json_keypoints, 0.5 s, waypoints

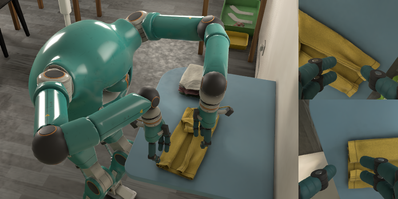R 442 -143 82, 17 7 -98, -20 98 3, 32, tips 0 -25 146, 12 24 147, -12 24 147. L 532 -36 114, -6 -1 -100, 67 -74 -3, 33, tips 0 26 145, 12 -24 147, -12 -23 146. Base. Camera 840 -774 976, -43 61 -66, 82 57 0
{"right": {"points": [421.3, -150.8, 199.9, 447.3, -168.6, 81.2, 436.7, -117.2, 82.8], "thumb": [0.0, -25.4, 145.5], "index": [11.5, 24.2, 146.9], "middle": [-11.5, 24.0, 146.6]}, "left": {"points": [538.7, -35.4, 234.3, 549.5, -56.1, 113.6, 514.2, -16.8, 115.3], "thumb": [0.0, 26.1, 145.4], "index": [11.5, -24.2, 146.5], "middle": [-11.5, -23.5, 146.5]}, "base": [0.0, 0.0, 0.000]}

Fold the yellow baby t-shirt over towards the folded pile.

{"right": {"points": [433.4, -149.4, 181.9, 451.1, -157.8, 60.7, 440.8, -106.8, 67.0], "thumb": [0.0, -26.0, 146.0], "index": [11.5, 25.1, 147.3], "middle": [-11.5, 24.7, 146.8]}, "left": {"points": [543.6, -128.9, 187.9, 536.7, -143.8, 66.3, 526.7, -93.6, 71.6], "thumb": [0.0, 24.7, 145.4], "index": [11.5, -23.1, 146.5], "middle": [-11.5, -24.2, 146.5]}}
